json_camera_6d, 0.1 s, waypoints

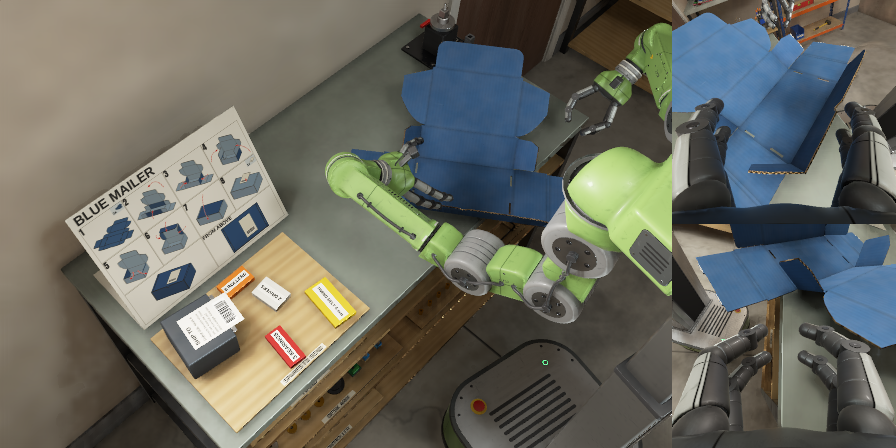R 597 -247 1681, -63 71 30, -70 -69 17, 34, tips 18 -25 147, 18 25 147, -18 24 147, -18 -24 147. L 207 -114 1528, 74 -6 67, 38 86 -34, 126, tips 18 76 146, 18 -75 146, -18 -74 146, -18 74 146. Base. Camera 1338, 0 -55 -83
{"right": {"position": [0.597, -0.247, 1.681], "rotation": [-0.326, 0.106, -0.939, -0.701, -0.693, 0.165], "gripper": 0.034, "thumb": [0.018, -0.025, 0.147], "index": [0.018, 0.025, 0.147], "middle": [-0.018, 0.024, 0.147], "ring": [-0.018, -0.024, 0.147]}, "left": {"position": [0.207, -0.114, 1.528], "rotation": [0.558, -0.503, -0.660, 0.380, 0.862, -0.335], "gripper": 0.126, "thumb": [0.018, 0.076, 0.146], "index": [0.018, -0.075, 0.146], "middle": [-0.018, -0.074, 0.146], "ring": [-0.018, 0.074, 0.146]}, "base": [0.000, 0.000, 0.000]}

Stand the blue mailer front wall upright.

{"right": {"position": [0.604, -0.239, 1.674], "rotation": [-0.565, -0.168, -0.808, -0.521, -0.687, 0.507], "gripper": 0.028, "thumb": [0.018, -0.020, 0.146], "index": [0.018, 0.019, 0.146], "middle": [-0.018, 0.019, 0.146], "ring": [-0.018, -0.018, 0.146]}, "left": {"position": [0.209, -0.107, 1.526], "rotation": [0.684, -0.423, -0.594, 0.282, 0.904, -0.320], "gripper": 0.126, "thumb": [0.018, 0.070, 0.147], "index": [0.018, -0.069, 0.147], "middle": [-0.018, -0.069, 0.146], "ring": [-0.018, 0.069, 0.147]}, "base": [0.000, 0.000, 0.000]}
